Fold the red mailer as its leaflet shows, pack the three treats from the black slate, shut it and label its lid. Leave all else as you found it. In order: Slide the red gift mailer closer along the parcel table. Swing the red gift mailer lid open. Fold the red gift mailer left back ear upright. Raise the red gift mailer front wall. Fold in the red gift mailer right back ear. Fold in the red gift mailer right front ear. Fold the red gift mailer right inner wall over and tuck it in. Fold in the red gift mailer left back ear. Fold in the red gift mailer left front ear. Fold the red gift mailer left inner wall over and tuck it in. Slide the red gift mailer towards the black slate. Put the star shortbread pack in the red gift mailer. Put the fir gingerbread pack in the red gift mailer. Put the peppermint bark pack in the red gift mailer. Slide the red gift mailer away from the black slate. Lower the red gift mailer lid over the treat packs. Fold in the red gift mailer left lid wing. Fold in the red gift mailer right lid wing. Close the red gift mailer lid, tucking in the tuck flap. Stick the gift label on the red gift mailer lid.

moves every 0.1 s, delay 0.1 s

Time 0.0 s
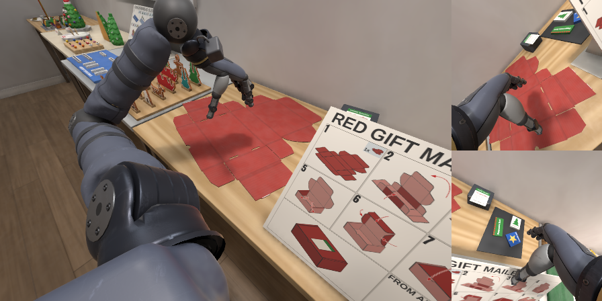C544 R595537295500600500586500551096t515488623i521606624m504606625r487607622l472604602e600510208 L506565356500600500414500449096t515512623i521394624m504394625r487393622l472396602e425570341 E559543

hold
R500498500 L500498500
R500495500e500495500 L500495500e500495500
R500489500e500489500 L500489500e500489499
R500484499e501483500 L500484499e499484499
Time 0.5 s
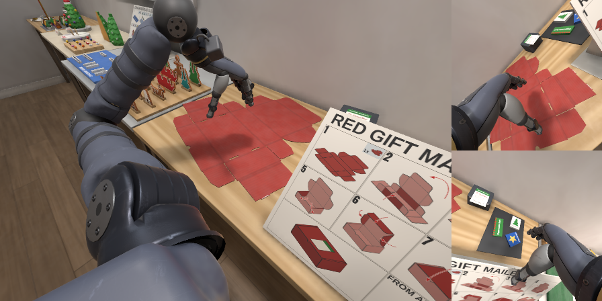C544 R595537295500600500586500551096t515488623i521606624m504606625r487607622l472604602e599511208 L506565356500600500414500449096t515512623i521394624m504394625r487393622l472396602e425570341 E559543

R500480499e500480500 L500480499e500480499
R500476500e499478500 L500476500e501477501
R500473500e498477501 L500473500e502476503
R500475500e499478500 L500475500e502478502
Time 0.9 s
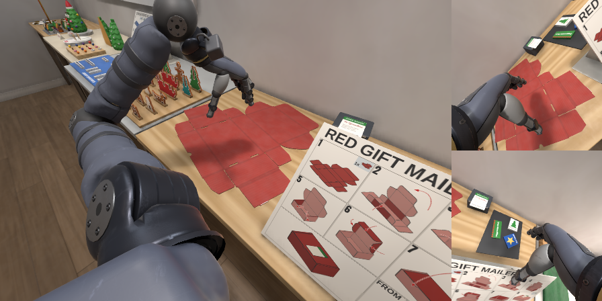C544 R595536295500600500586500551096t515488623i521606624m504606625r487607622l472604602e599511208 L506564356500600500414500449096t515512623i521394624m504394625r487393622l472396602e425570341 E559543

R500479500e500479500 L500479500e500479500
R500480500e500479500 L500480500e499479499
R500479499e500479500 L500479499e500479500
R500480499e500480500 L500480499e500480500
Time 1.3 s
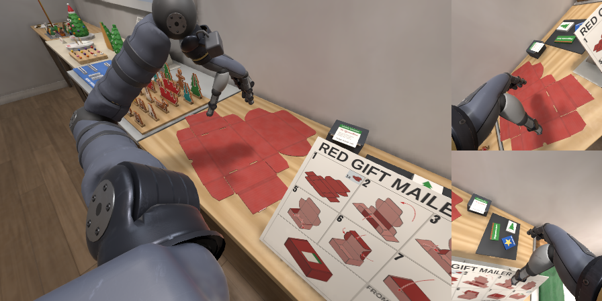C544 R595536295500600500586500551096t515488623i521606624m504606625r487607622l472604602e599511209 L506564356500600500414500449096t515512623i521394624m504394625r487393622l472396602e425570342 E559543

R500481500e500481500 L500481500e500481500
R500482500e500481500 L500481500e500481500
R500480500e500480500 L500480500e500480500
R500480499e500480500 L500480500e500480500
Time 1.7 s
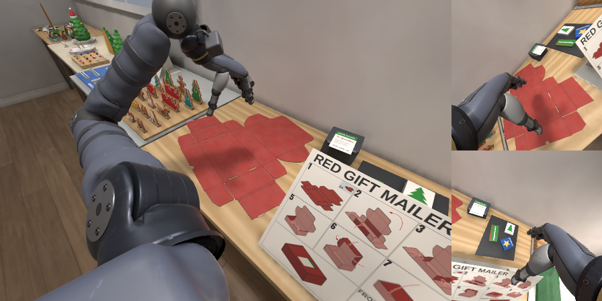C544 R595536295500600500586500551096t515488623i521606624m504606625r487607622l472604602e599511208 L506564356500600500414500449096t515512623i521394624m504394625r487393622l472396602e426570342 E559543

R500479499e500480500 L500480500e500480500
R500481500e500480500 L500481499e500481500
R500480500e500480500 L500480499e500480500
R500481500e500481500 L500481500e500480500
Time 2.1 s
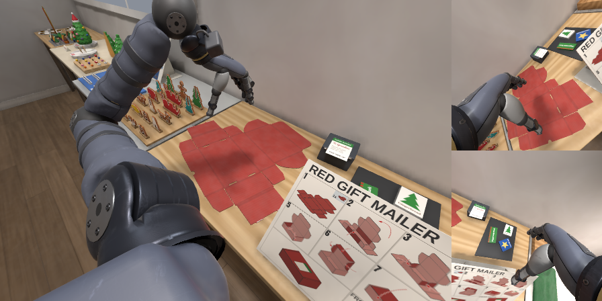C544 R595536295500600500586500551096t515488623i521606624m504606625r487607622l472604602e599511208 L506564356500600500414500449096t515512623i521394624m504394625r487393622l472396602e426570342 E559543

R500481500e500481500 L500481500e500481500
R500481500e500481500 L500481500e500481500
R500481500e501481500 L500481500e500481500
R500480499e501480500 L500480500e500480500
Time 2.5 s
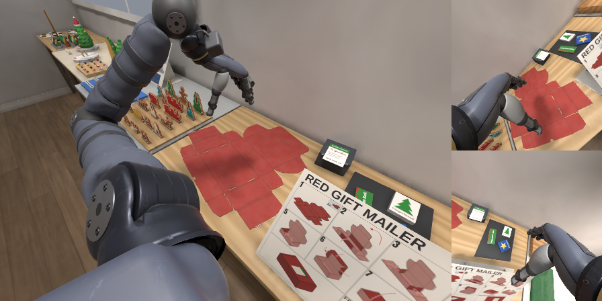C544 R595536295500600500586500551096t515488623i521606624m504606625r487607622l472604602e599510208 L506564356500600500414500449096t515512623i521394624m504394625r487393622l472396602e426570342 E559543

R500481499e501480500 L500481500e499480499
R500484500e501481499 L500484499e498482497
R500490500e501486500 L500489499e498487497
R500495500
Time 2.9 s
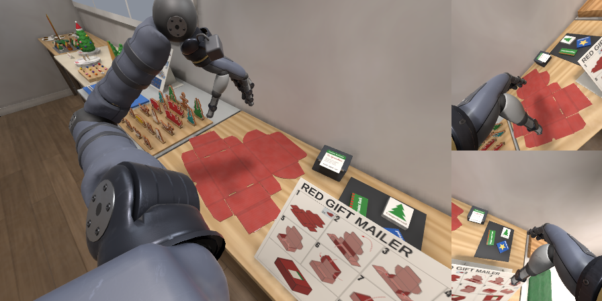C544 R595537295500600500586500551096t515488623i521606624m504606625r487607622l472604602e599511208 L506565356500600500414500449096t515512623i521394624m504394625r487393622l472396602e425570341 E559543

R500499500
hold
hold
hold
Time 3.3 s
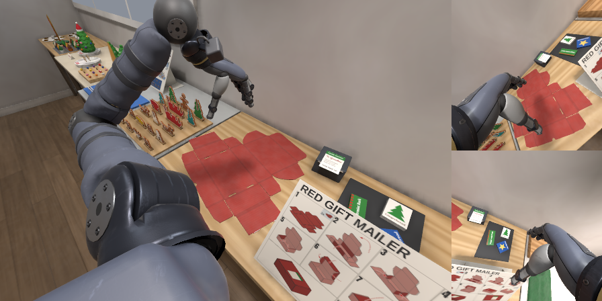C544 R595537295500600500586500551096t515488623i521606624m504606625r487607622l472604602e599510208 L506566356500600500414500449096t515512623i521394624m504394625r487393622l472396602e425570341 E559543

hold
B500500496
B500500489
B500500479
B500500469
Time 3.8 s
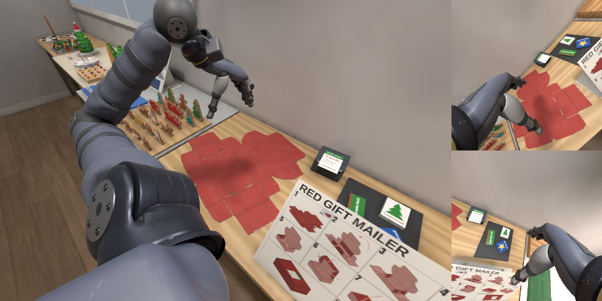C544 R595537295500600500586500551096t515488623i521606624m504606625r487607622l472604602e600510208 L506565356500600500414500449096t515512623i521394624m504394625r487393622l472396602e425570341 E559543

R502500498 L502499499 B500500459
B500500451
B500500444
B500500438
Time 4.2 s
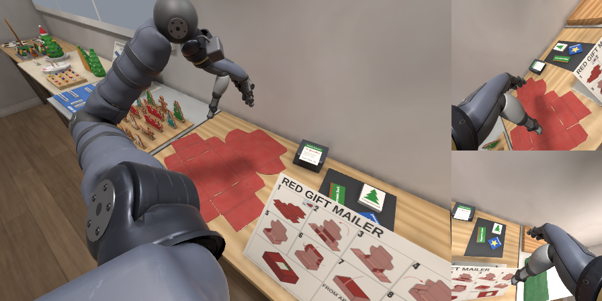C544 R596537295500600500586500551096t515488623i521606624m504606625r487607622l472604602e600510208 L506565356500600500414500449096t515512623i521394624m504394625r487393622l472396602e425569341 E559543

R500499499 B500500432
L501499499 B500500427
B500500422
R501500498 B500500419
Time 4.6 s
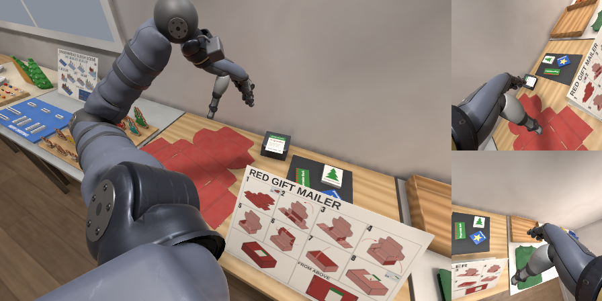C544 R596537295500600500586500551096t515488623i521606624m504606625r487607622l472604602e600510208 L506565356500600500414500449096t515512623i521394624m504394625r487393622l472396602e425569341 E559543

B500500418
B500500418
B500500418
B500500420
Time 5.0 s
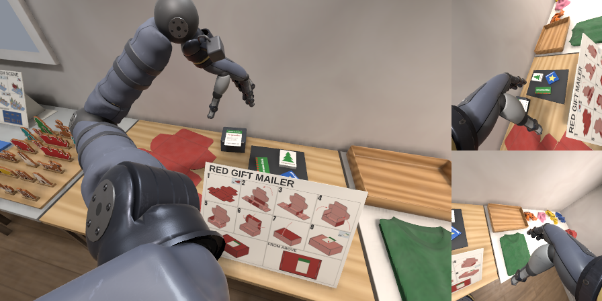C544 R596537295500600500586500551096t515488623i521606624m504606625r487607622l472604602e600510208 L507565356500600500414500449096t515512623i521394624m504394625r487393622l472396602e425569341 E559543

L500500500 B500500423
B500500427
B500500432
B500500438
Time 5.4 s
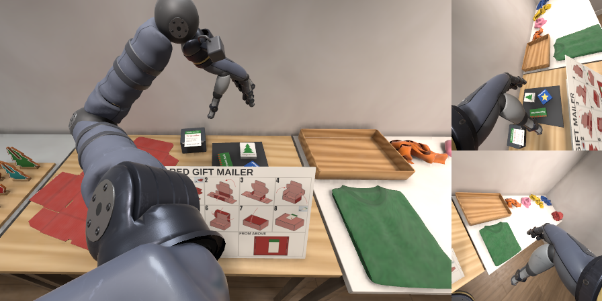C544 R596537295500600500586500551096t515488623i521606624m504606625r487607622l472604602e600510208 L507565356500600500414500449096t515512623i521394624m504394625r487393622l472396602e425569341 E559543

B500500445
R499499501 B500500453
L498500500 B500500461
B500500470
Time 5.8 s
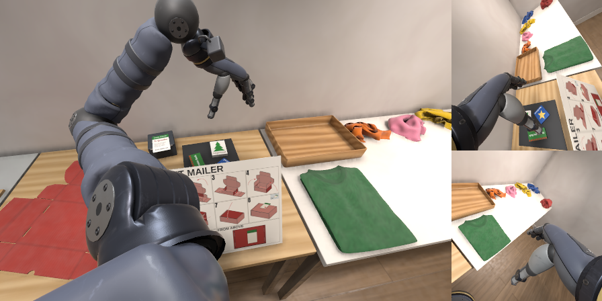C544 R596537295500600500586500551096t515488623i521606624m504606625r487607622l472604602e600510208 L507565356500600500414500449096t515512623i521394624m504394625r487393622l472396602e425569341 E559543

R499500500 B500500479
B500500489
R499500501 L499500500 B498500497
B492500501
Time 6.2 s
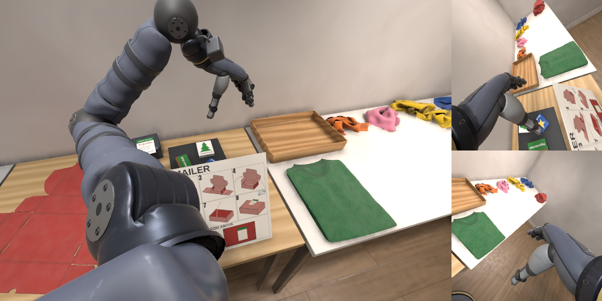C544 R596537295500600500586500551096t515488623i521606624m504606625r487607622l472604602e599510208 L506565356500600500414500449096t515512623i521394624m504394625r487393622l472396602e425569341 E559543

B483500501
B473500501
L496498497 B464500501
B456500501
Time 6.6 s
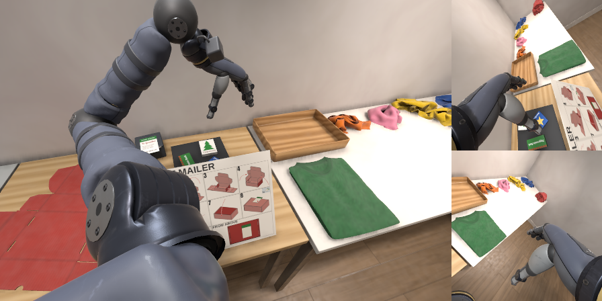C544 R595538295500600500586501551096t515488623i521606624m504606625r487607622l472604602e599510207 L506566356500600500414500449096t515512623i521394624m504394625r487393622l472396602e424569340 E559543

B449500500
B443500500
B438500500
R498499499 B434500500
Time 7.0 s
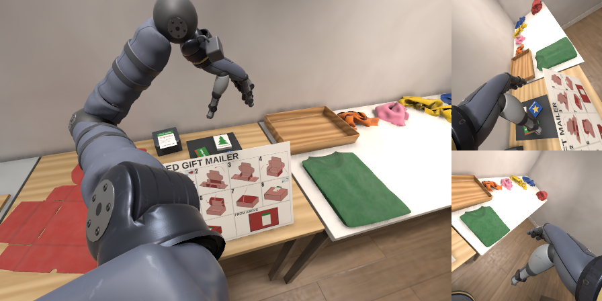C544 R595537295500600500586500551096t515488623i521606624m504606625r487607622l472604602e599510208 L506565356500600500414500449096t515512623i521394624m504394625r487393622l472396602e425570341 E559543

B432500500
B430500501
B430500501
B431500501
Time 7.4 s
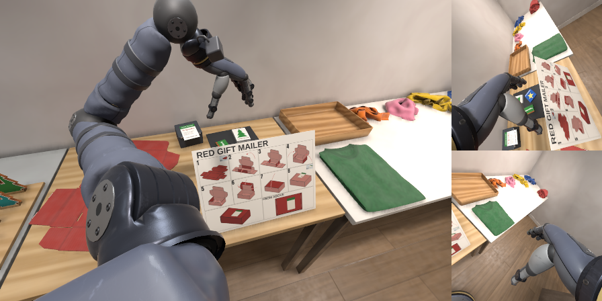C544 R595537295500600500586500551096t515488623i521606624m504606625r487607622l472604602e600510208 L506565356500600500414500449096t515512623i521394624m504394625r487393622l472396602e425570341 E559543

B434500500
B437500500
B442500500
B448500501
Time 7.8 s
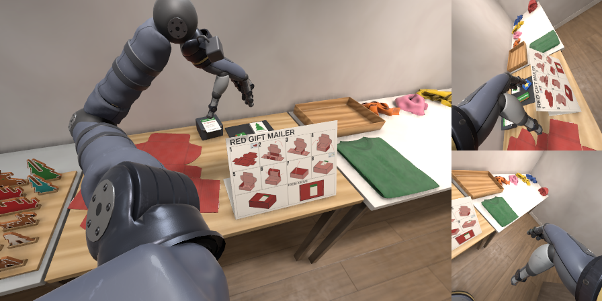C544 R595537295500600500586500551096t515488623i521606624m504606625r487607622l472604602e600510209 L506565356500600500414500449096t515512623i521394624m504394625r487393622l472396602e425570341 E559543

B455500501
B463500500
B471500500
B480500500
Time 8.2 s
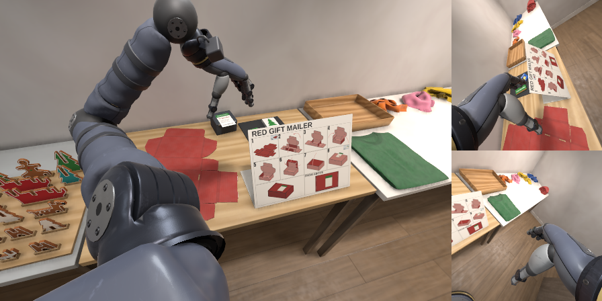C544 R595537295500600500586500551096t515488623i521606624m504606625r487607622l472604602e600510209 L506565356501600500414501449096t515512623i521394624m504394625r487393622l472396602e426570341 E559543

B489500500
B497500502
B500500507
B501500515
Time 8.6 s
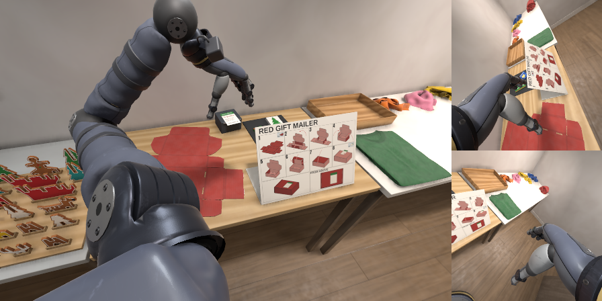C544 R595537295500600500586500551096t515488623i521606624m504606625r487607622l472604602e600510209 L506565356500600500414501449096t515512623i521394624m504394625r487393622l472396602e426570341 E559543

B500500524
L497499499 B500500533
R497499500 B500500540
L498500500 B500500547
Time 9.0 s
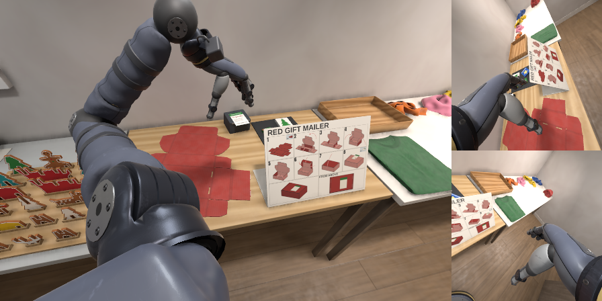C544 R595537295500600500586500551096t515488623i521606624m504606625r487607622l472604602e599510208 L506565356500600500414500449096t515512623i521394624m504394625r487393622l472396602e425570341 E559543

B500500553
B500500559
R499500500 B500500565
B500500570
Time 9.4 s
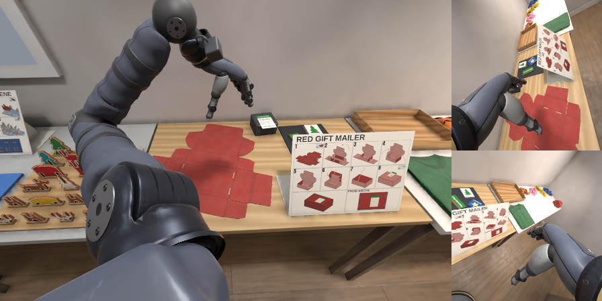C544 R595537296500600500586500551096t515488623i521606624m504606625r487607622l472604602e599510208 L506565356500600500414500449096t515512623i521394624m504394625r487393622l472396602e425570341 E559543

L498500500 B500500574
B500500577
R500499500 B500500581
B500500583
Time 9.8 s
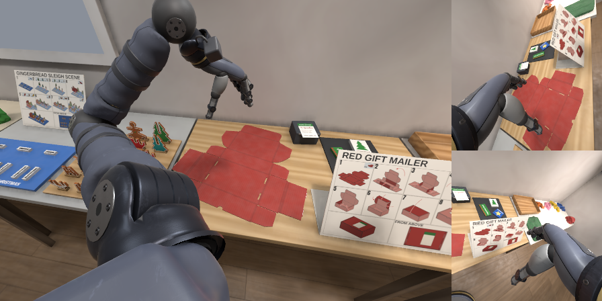C544 R595537296500600500586500551096t515488623i521606624m504606625r487607622l472604602e599510208 L506565356500600500414500449096t515512623i521394624m504394625r487393622l472396602e425570340 E559543

B500500584
B500500584
B500500584
B500500583
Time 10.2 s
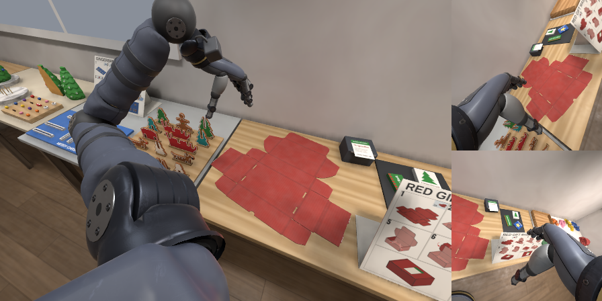C544 R595537296500600500586500551096t515488623i521606624m504606625r487607622l472604602e599510209 L506565356500600500414500449096t515512623i521394624m504394625r487393622l472396602e425570340 E559543

R500500499 B500500580
B500500577
B500500574
B500500570
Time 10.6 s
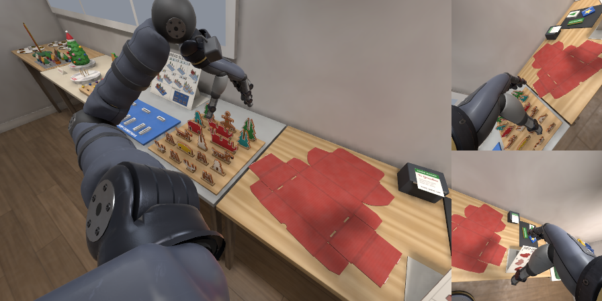C544 R595537296500600500586500551096t515488623i521606624m504606625r487607622l472604602e599510209 L506565356500600500414500449096t515512623i521394624m504394625r487393622l472396602e425570340 E559543

B500500565
B500500559
L501499499 B500500552
B500500545
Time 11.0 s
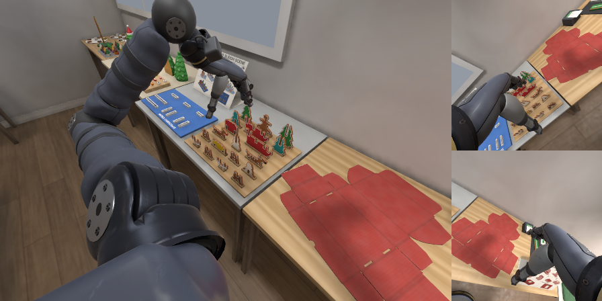C544 R595537296500600500586500551096t515488623i521606624m504606625r487607622l472604602e599510209 L506565356500600500414500449096t515512623i521394624m504394625r487393622l472396602e425570340 E559543

R501500499 B500500538
B500500531
R501500498 L501500500 B500500523
B500500515
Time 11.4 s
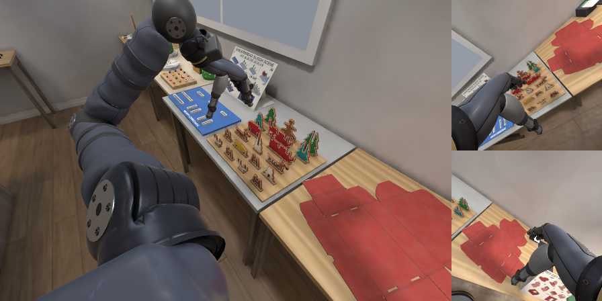C544 R595537296500600500586500551096t515488623i521606624m504606625r487607622l472604602e599510209 L506565356500600500414500449096t515512623i521394624m504394625r487393622l472396602e425570341 E559543

L502500499 B500500507
R501500499
hold
hold
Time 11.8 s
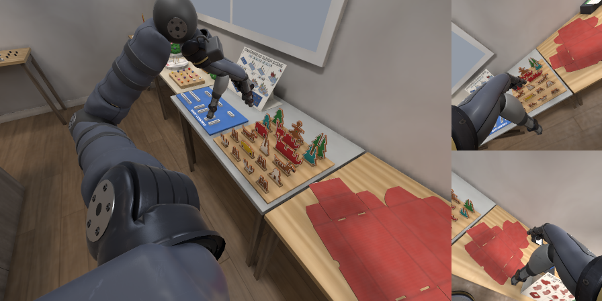C544 R595537295500600500586500551096t515488623i521606624m504606625r487607622l472604602e600510208 L506565356500600500414500449096t515512623i521394624m504394625r487393622l472396602e425570341 E559543

hold
hold
E488503
E462508
E428515
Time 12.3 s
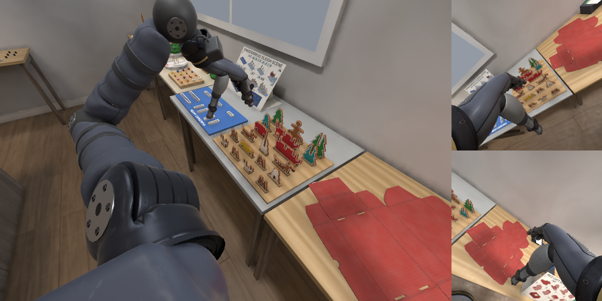C544 R595537296500600500586500552096t515488623i521606624m504606625r487607622l472604602e600510209 L505565356500600500414500448096t515512623i521394624m504394625r487393622l472396602e424570340 E559544

E396521
E372526
E360528
E362528
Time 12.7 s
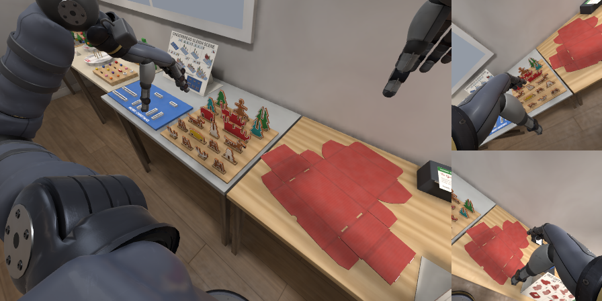C548 R563536326500600500561500580096t515488623i521606624m504606625r487607622l472604602e600509247 L458564349500600500439500421096t515512623i521394624m504394625r487393622l472396602e388568304 E537548

E377525
E405520
E441512
hold
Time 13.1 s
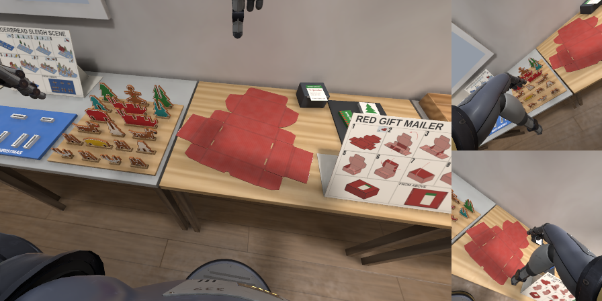C555 R504533345500600500511500599096t515488623i521606624m504606625r487607622l472604602e576506296 L402561310500600500489500401096t515512623i521394624m504394625r487393622l472396602e366566236 E506554

hold
hold
hold
hold
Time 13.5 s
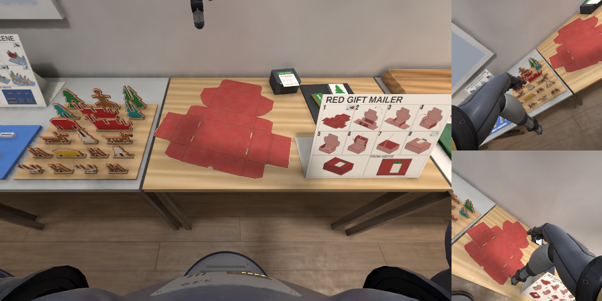C556 R493533345500600500500500600096t515488623i521606624m504606625r487607622l472604602e569506304 L395561300500600500499500400096t515512623i521394624m504394625r487393622l472396602e366565222 E500556

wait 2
Lt514491502i501494498m500497500
Lt545464498i502482491m500486497r499494498l499499499
Lt559435481i504473484m500477494r498484493l497496498
Lt540415461i504470477m500466485r496470483l493489492
Lt500420454i503482484m500472484l490481483
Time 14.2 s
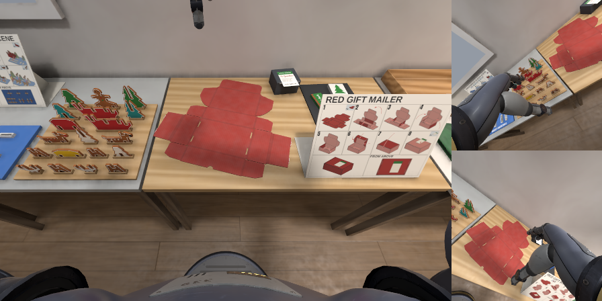C556 R493533345500600500500500600096t515488623i521606624m504606625r487607622l472604602e569506304 L395561300500600500499500400085t561478621i523377616m504379623r486386619l471396602e366565222 E500556

Lt478449470m501480484r497481485l492487488
Li501496495m501490490r499491491
Lt489493497r499495494l498498497
Lt495497499l499498497
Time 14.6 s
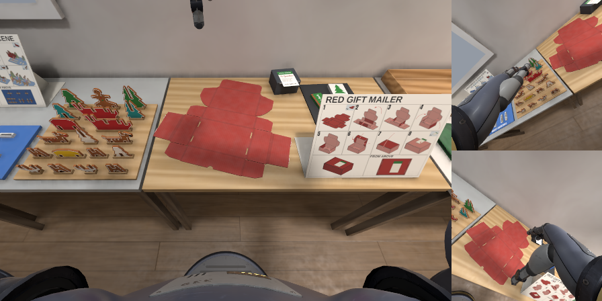C556 R493533345500600500500500600096t515488623i521606624m504606625r487607622l472604602e569506304 L395561300500600500499500400030t560399576i526359599m505348604r483357600l461379589e366565222 E500556

Rt515509502i501506498m500502500 Li500499499r500499499
Rt545536498i502518491m500514497r499507498l499501499
Rt558565481i504527484m500523494r498516493l497504498
Rt539585461i504530477m500534485r496530483l493511492
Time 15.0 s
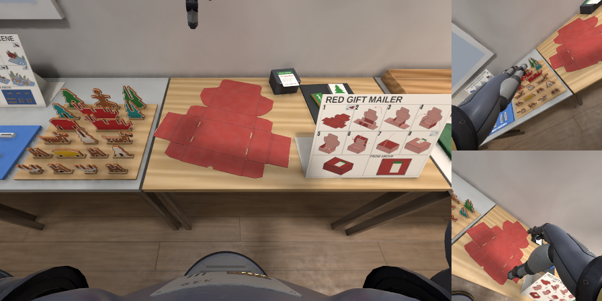C556 R493533345500600500500500600096t535500625i522612622m504611625r487609621l472604602e569506304 L395561300500600500499500400029t555396575i527357597m505347602r482355597l461380589e366565222 E500556

Rt500580454i503519484m501528484l490519483
Rt479551469m501520484r497519484l492513488
Rt479523488i501503496m500510490r499509492
Ri501503496m500505495r499506494l498502497
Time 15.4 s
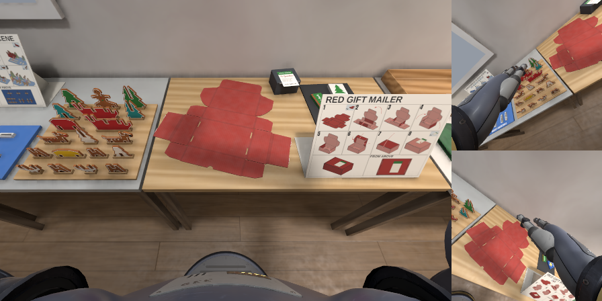C556 R493533345500600500500500600033t567596577i526641600m505648607r483639603l463619590e569506304 L395561300500600500499500400029t555396575i527357597m505347602r483355598l461380589e366565222 E500556

Rt495503499l499502497
R501501501i500503496
R501505503500499500500r500500499
R502511505500497499500t501500500r500500499
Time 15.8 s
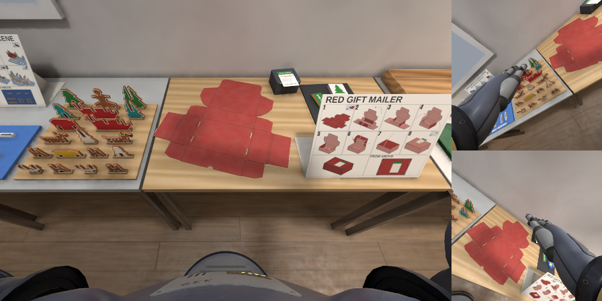C556 R493533345500600500500500600029t557604574i527641600m504653602r482644599l461620589e569506304 L395561300500600500499500400029t555396575i527357597m505347602r483355598l461380589e366565222 E500556

R503517508500496498500t501500500r500499500e505516509
R504523511501494498500r500499500e506523512
R505529514501493498500r500504495e509527513
R506535515501492498500t499500500e511531513
